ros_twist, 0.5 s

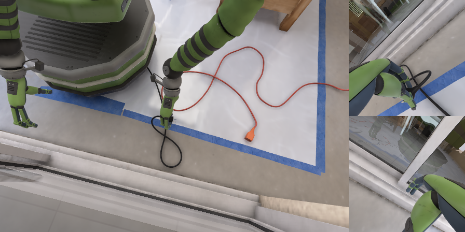R 440 10 214, 0 0 -100, 100 0 0, 118, tips 15 -28 141, 23 110 144, 6 110 144. L 314 478 76, 1 15 -99, -100 3 -1, 29, tips 15 -21 147, 23 -65 145, 6 -65 144. Camera 592 535 882, -34 -4 -94, -23 97 4

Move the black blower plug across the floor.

right_twist: {linear: {x: 0.000, y: -0.001, z: 0.000}, angular: {x: 0.00, y: 0.00, z: 0.00}}
right_gripper: {position: 0.118}
right_thumb: {thumb_x: 0.000, thumb_y: 0.000, thumb_z: 0.000}
right_index: {index_x: 0.000, index_y: 0.000, index_z: 0.000}
right_middle: {middle_x: 0.000, middle_y: 0.000, middle_z: 0.000}
left_twist: {linear: {x: 0.071, y: -0.135, z: -0.014}, angular: {x: -0.01, y: 0.00, z: 0.70}}
left_gripper: {position: 0.014}
left_thumb: {thumb_x: 0.000, thumb_y: 0.000, thumb_z: 0.000}
left_index: {index_x: 0.000, index_y: 0.000, index_z: 0.000}
left_middle: {middle_x: 0.000, middle_y: 0.000, middle_z: 0.000}
